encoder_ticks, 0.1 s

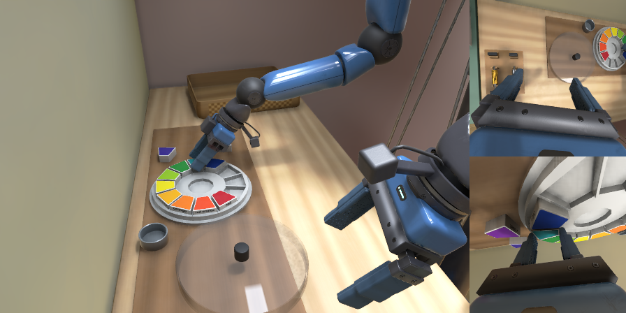R joints 16 -7 86 2 -38 -2, 504 -337 49, 63 -17 -75, 26 97 0, 45. L joints 11 -2 114 26 -91 148, 494 197 213, 40 -37 -84, -47 -87 16, 94. Torso joints 816. Base. Camera 726 410 528, -35 -78 -52, -91 42 -3
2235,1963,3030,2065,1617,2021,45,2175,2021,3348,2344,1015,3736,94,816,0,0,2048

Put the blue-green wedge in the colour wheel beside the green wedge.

2236,1964,3029,2067,1618,2021,59,2175,2022,3348,2344,1015,3736,94,816,0,0,2048
